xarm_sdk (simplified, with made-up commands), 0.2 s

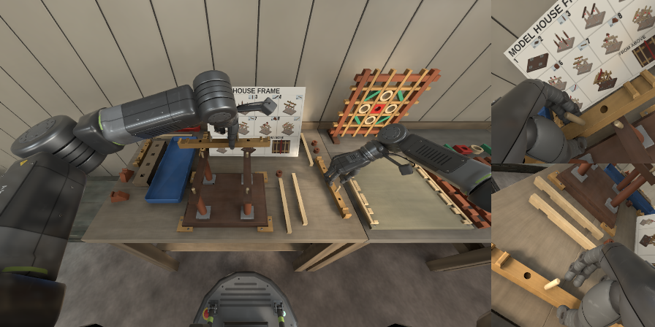R 467 -349 830, 0 0 -100, -7 100 0, 33, tips 15 23 124, 24 71 125, 6 71 125, -10 40 66, -21 39 60. L 493 40 1008, 0 0 -100, -100 -1 0, 17, tips 15 -31 124, 24 -63 125, 6 -63 125, -11 -43 56, -22 -42 51. Base. Head 0 45. Camera 106 -1 1348, 66 0 -75, 0 -100 0
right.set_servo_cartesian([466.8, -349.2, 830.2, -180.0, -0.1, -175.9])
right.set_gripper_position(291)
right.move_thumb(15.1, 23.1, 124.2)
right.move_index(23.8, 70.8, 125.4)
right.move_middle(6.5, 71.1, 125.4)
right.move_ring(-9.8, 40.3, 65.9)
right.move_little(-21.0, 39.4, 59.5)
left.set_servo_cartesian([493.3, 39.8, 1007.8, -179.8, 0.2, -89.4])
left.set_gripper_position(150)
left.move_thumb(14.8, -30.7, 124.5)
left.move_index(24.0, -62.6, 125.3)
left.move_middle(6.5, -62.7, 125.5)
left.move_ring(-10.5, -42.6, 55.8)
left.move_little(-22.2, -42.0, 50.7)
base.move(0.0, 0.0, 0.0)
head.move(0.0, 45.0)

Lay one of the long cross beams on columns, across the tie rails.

right.set_servo_cartesian([467.1, -349.4, 829.9, -179.9, -0.1, -175.9])
right.move_thumb(15.2, 23.2, 124.2)
right.move_index(23.8, 71.1, 125.4)
right.move_ring(-9.9, 40.2, 65.5)
right.move_little(-21.6, 39.4, 59.7)
left.set_servo_cartesian([491.0, 42.6, 998.2, -180.1, 0.3, -89.4])
left.set_gripper_position(18)
left.move_thumb(16.9, -48.1, 119.2)
left.move_index(22.7, -54.5, 123.0)
left.move_middle(5.9, -53.9, 121.6)
left.move_ring(-10.7, -42.8, 55.7)
left.move_little(-21.4, -41.1, 51.3)
base.move(0.1, 0.0, 0.0)
head.move(0.0, 44.9)
